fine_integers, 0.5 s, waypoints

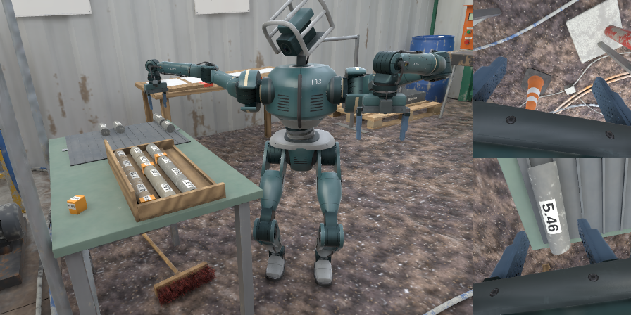R -167 -750 97, 0 0 -100, 64 -77 0, 64. L 478 251 164, 0 0 -100, 0 100 0, 110. Base. Camera 1537 65 507, -91 -22 -37, -21 98 -5
-16737,-74950,9669,29551,10623,-19,6369,47831,25095,16358,-3,-31415,3,11000,0,0,0

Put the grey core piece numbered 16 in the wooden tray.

-16573,-75019,2823,29560,10539,-112,6369,47840,25110,16353,-2,-31414,2,11000,-1,-1,1
